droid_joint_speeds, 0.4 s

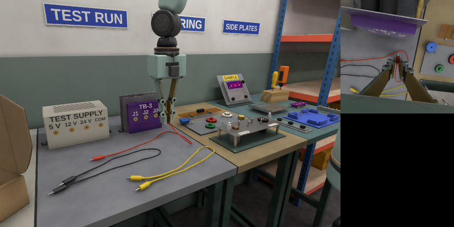R joints 51 48 115 -1 17 40, 462 -540 79, -1 0 -100, -100 0 1, 11. Torso joints 225. Base. Camera 841 133 355, -48 -82 -31, -86 50 1

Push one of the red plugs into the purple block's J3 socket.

[0.08, 0.04, -0.15, 0.03, 0.10, -0.11, 1.00, 0.000, 0.000, 0.000, 0.000]
